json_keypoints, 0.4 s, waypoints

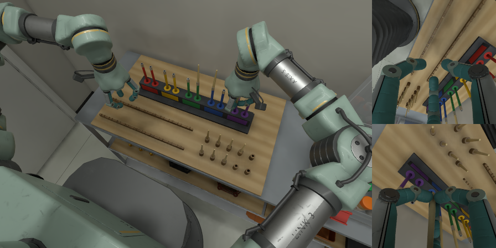R 543 -130 1012, -1 0 -100, -32 95 0, 4, tips 0 -11 131, 7 5 131, -9 6 131. L 397 200 1031, 0 0 -100, 46 89 0, 30, tips 0 23 146, 20 -12 147, -20 -12 147. Base. Camera 161 -168 1565, 40 24 -89, 45 -89 -4
{"right": {"points": [543.4, -130.5, 1131.9, 546.4, -141.7, 1011.8, 538.7, -119.2, 1011.9], "thumb": [0.0, -10.9, 131.5], "index": [7.2, 4.5, 131.3], "middle": [-8.6, 5.6, 131.1]}, "left": {"points": [397.4, 200.4, 1150.8, 408.9, 222.4, 1030.8, 385.8, 178.1, 1030.8], "thumb": [0.0, 22.7, 146.4], "index": [19.9, -11.7, 146.7], "middle": [-19.9, -11.9, 146.6]}, "base": [0.0, 0.0, 0.000]}

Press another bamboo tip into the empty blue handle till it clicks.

{"right": {"points": [608.1, -68.8, 1124.4, 609.3, -78.5, 1004.4, 606.7, -58.6, 1004.4], "thumb": [0.0, -6.0, 128.6], "index": [3.4, 2.3, 128.0], "middle": [-3.6, 0.2, 127.1]}, "left": {"points": [397.2, 201.4, 1150.7, 408.8, 223.4, 1030.6, 385.7, 179.0, 1030.7], "index": [19.8, -11.6, 146.8], "middle": [-19.5, -11.3, 146.7]}, "base": [0.1, -0.1, 0.000]}
